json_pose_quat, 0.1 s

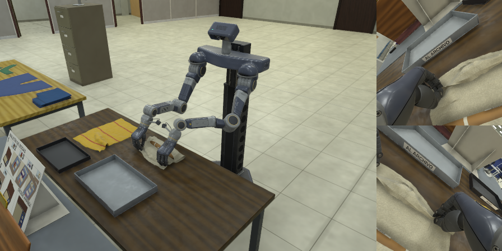R 694 -116 15, 0 4 -100, 100 2 0, 0, tips 15 43 124, 22 51 126, 4 49 125, -13 47 122, -28 49 109. L 694 94 14, 2 -3 -100, -100 -2 -2, 0, tips 18 -51 118, 20 -63 125, 5 -59 123, -13 -57 122, -28 -59 109. Base. Camera 1560 1158 990, -62 -62 -48, -70 71 -1
{"right": {"position": [0.694, -0.116, 0.015], "rotation": [0.012, -0.700, -0.714, -0.015], "gripper": 0.000, "thumb": [0.015, 0.043, 0.124], "index": [0.022, 0.051, 0.126], "middle": [0.004, 0.049, 0.125], "ring": [-0.013, 0.047, 0.122], "little": [-0.028, 0.049, 0.109]}, "left": {"position": [0.694, 0.094, 0.014], "rotation": [0.004, 0.713, -0.701, 0.020], "gripper": 0.000, "thumb": [0.018, -0.051, 0.118], "index": [0.020, -0.063, 0.125], "middle": [0.005, -0.059, 0.123], "ring": [-0.013, -0.057, 0.122], "little": [-0.028, -0.059, 0.109]}, "base": [0.000, 0.000, 0.000]}

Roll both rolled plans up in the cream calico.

{"right": {"position": [0.694, -0.116, 0.013], "rotation": [0.013, -0.700, -0.714, -0.013], "thumb": [0.021, 0.086, 0.096], "index": [0.017, 0.023, 0.111], "middle": [0.005, 0.038, 0.118], "little": [-0.027, 0.050, 0.109]}, "left": {"position": [0.690, 0.094, 0.011], "rotation": [0.007, 0.713, -0.701, 0.017], "thumb": [0.020, -0.073, 0.103], "index": [0.020, -0.036, 0.114], "middle": [0.005, -0.051, 0.120], "ring": [-0.013, -0.055, 0.122], "little": [-0.028, -0.057, 0.109]}}
